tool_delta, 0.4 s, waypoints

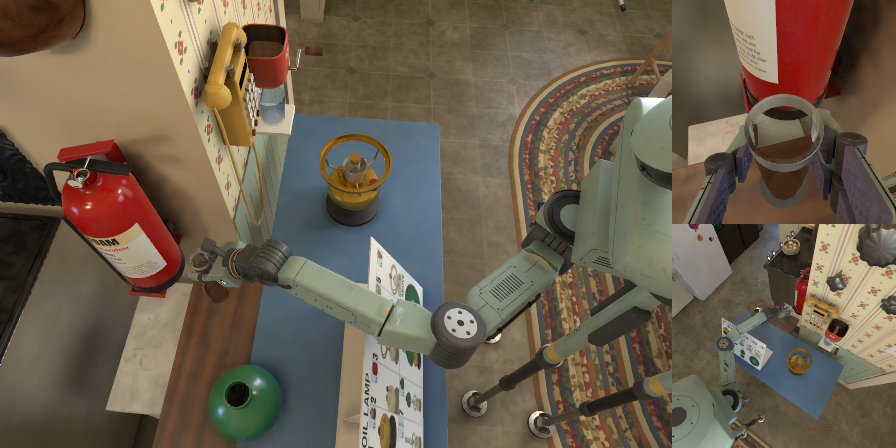R -298 982 446, -72 64 26, 34 0 94, 42. Base. Camera 1153, 0 87 49, 100 0 0

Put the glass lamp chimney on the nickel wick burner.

R540510452505500498488
